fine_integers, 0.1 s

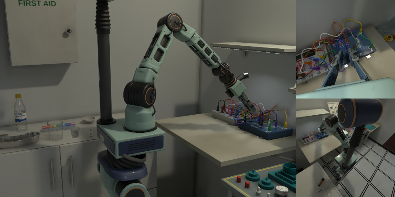R 680 31 132, 65 -13 -75, -17 -98 2, 21. Base. Camera -482 -1178 555, 41 88 -23, 91 -42 0
68039,3056,13237,28578,-2400,10761,2061,0,0,0

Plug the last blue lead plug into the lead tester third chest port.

64816,4742,17338,28984,-1737,10381,2061,0,0,0
